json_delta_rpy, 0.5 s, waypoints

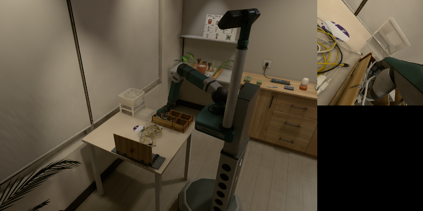R 612 -125 38, 2 -13 -99, 100 -7 2, 38, tips 15 23 124, 23 81 124, 6 71 125. Base. Camera -329 1239 1151, 50 -70 -51, -82 -58 0

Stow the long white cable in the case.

{"arm": {"position": {"x": -9.5, "y": -0.1, "z": 44.4}, "rotation": {"roll": 0.0, "pitch": 0.0, "yaw": -0.5}, "grip": 0.18, "thumb": {"thumb_x": 0.5, "thumb_y": 8.2, "thumb_z": -1.9}, "index": {"index_x": 0.2, "index_y": -10.2, "index_z": -0.4}, "middle": {"middle_x": 0.0, "middle_y": -4.4, "middle_z": -1.3}}, "base": {"forward": 0.1, "left": 0.0, "turn_left": 0.0}}
